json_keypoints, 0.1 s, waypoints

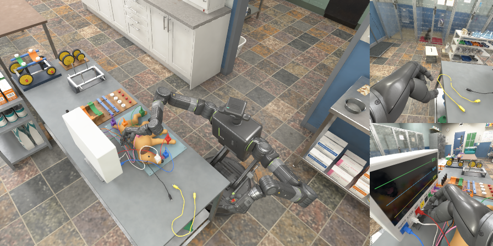R 661 -349 227, 69 -4 -72, 14 -97 18, 0, tips 8 38 123, 20 57 126, 7 45 62, -10 43 56, -22 41 51. L 500 300 253, 24 -63 -74, -94 -34 -1, 15, tips 15 -26 124, 15 -68 126, 6 -43 74, -10 -40 66, -21 -39 59. Base. Camera 1034 494 1446, -47 -45 -76, -73 68 5
{"right": {"points": [578.1, -345.1, 313.5, 659.5, -339.6, 224.9, 662.3, -359.1, 228.5], "thumb": [8.4, 38.0, 122.6], "index": [20.4, 56.5, 125.6], "middle": [6.6, 45.2, 62.4], "ring": [-10.1, 42.9, 55.9], "little": [-21.9, 41.5, 50.8]}, "left": {"points": [471.7, 374.7, 341.9, 483.6, 293.5, 252.6, 516.2, 305.5, 252.9], "thumb": [14.7, -25.8, 124.3], "index": [15.3, -67.8, 125.8], "middle": [6.2, -43.3, 74.0], "ring": [-9.8, -40.4, 65.7], "little": [-21.4, -39.3, 59.3]}, "base": [0.0, 0.0, 0.000]}

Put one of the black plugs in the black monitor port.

{"right": {"points": [595.8, -268.4, 308.9, 676.1, -258.6, 219.7, 679.7, -278.0, 223.0], "thumb": [16.2, 55.9, 115.9], "index": [19.6, 35.6, 115.9], "middle": [6.5, 44.7, 62.8], "ring": [-10.2, 43.2, 55.7], "little": [-21.2, 40.6, 51.6]}, "left": {"points": [470.8, 374.4, 342.5, 482.6, 293.1, 253.3, 515.6, 305.2, 253.6], "thumb": [15.0, -26.1, 124.5], "index": [15.2, -66.9, 125.3], "middle": [5.8, -43.8, 73.4], "ring": [-9.9, -39.6, 65.2], "little": [-20.9, -39.5, 58.4]}, "base": [0.2, 0.0, 0.001]}
